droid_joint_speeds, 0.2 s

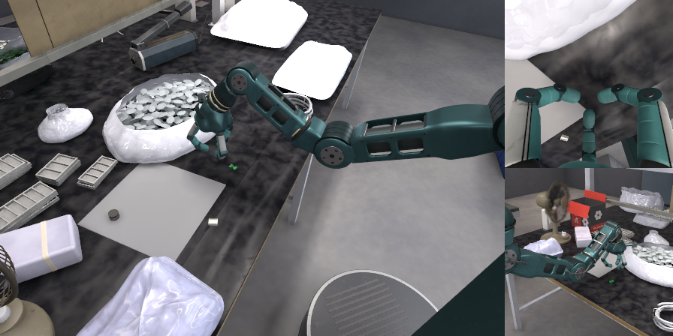R joints -46 53 68 12 -82 164, 481 452 58, 0 0 -100, -42 -91 0, 30, tips 0 -23 136, 20 12 136, -20 12 136. Torso joints 477. Camera -181 626 648, 66 -29 -69, -35 -93 6

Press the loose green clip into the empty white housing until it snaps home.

[0.10, -0.38, 0.85, 0.04, -0.46, 0.04, 0.79, 0.000, 0.000, 0.000, 0.000, 0.000, 0.000, 0.000, 0.000, 0.000, 0.000]
